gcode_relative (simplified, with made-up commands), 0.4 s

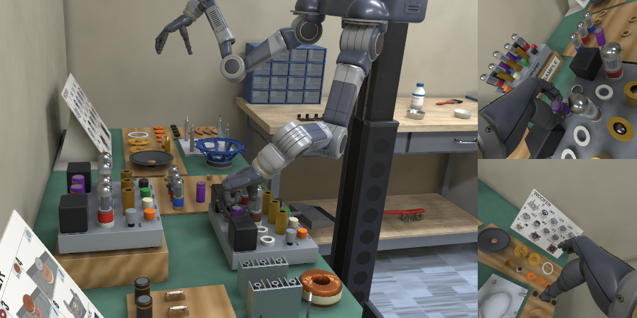R 540 -376 375, 0 0 -100, 100 0 0, 96, tips 15 -12 123, 21 106 124, 4 106 125, -13 107 122, -28 104 102. L 488 455 90, 3 -1 -100, -86 51 -3, 23, tips 15 -28 124, 24 -66 125, 7 -66 125, -10 -43 56, -22 -42 51. Base. Camera 774 1480 595, -25 -91 -33, -97 25 6

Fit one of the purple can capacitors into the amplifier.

T2 G91 G1 X0.6 Y-1.0 Z24.8 A0.1 B0.8 C0.5 S35.3
T2 M100 (thumb) -0.1 6.5 0.2
T2 M100 (index) 0.1 -4.4 1.0
T2 M100 (middle) -0.4 -5.3 0.1
T2 M100 (ring) 0.2 1.4 6.3
T2 M100 (little) 0.6 3.0 3.0
